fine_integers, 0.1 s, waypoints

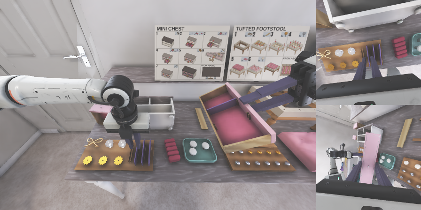R 401 -282 264, 0 82 -58, 0 -58 -82, 49. L 359 92 88, 0 0 -100, -1 -100 0, 17. Base. Head 0 42. Camera 154 0 489, 74 0 -67, 0 -100 0
40078,-28190,26370,-21867,-34,-40,4949,35900,9173,8796,-31400,114,0,1741,0,0,0,16,7342

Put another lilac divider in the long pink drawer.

40062,-28217,26509,-21859,46,-48,3951,35859,9190,6690,-31398,120,22,1741,-3,-3,3,-25,7289
